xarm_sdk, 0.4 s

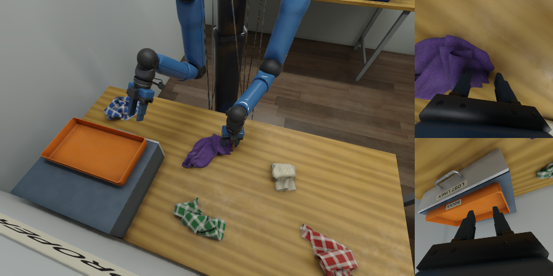R 339 -487 256, 43 -44 -79, 72 69 0, 40. L 409 -104 28, -1 -7 -100, 15 99 -7, 51. Base. Camera 900 -262 885, -54 5 -84, 16 99 -4
right.set_servo_cartesian([339.1, -486.8, 256.2, 179.8, 38.1, 133.6])
right.set_gripper_position(362)
left.set_servo_cartesian([408.9, -104.4, 27.9, -175.8, -0.1, 171.3])
left.set_gripper_position(457)
base.move(0.0, 0.0, 0.0)

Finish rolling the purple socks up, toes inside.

right.set_servo_cartesian([339.0, -486.7, 256.3, 179.8, 38.1, 133.6])
left.set_servo_cartesian([409.7, -106.4, 29.6, -175.7, -0.1, 171.3])
left.set_gripper_position(468)
base.move(0.0, -0.1, 0.0)
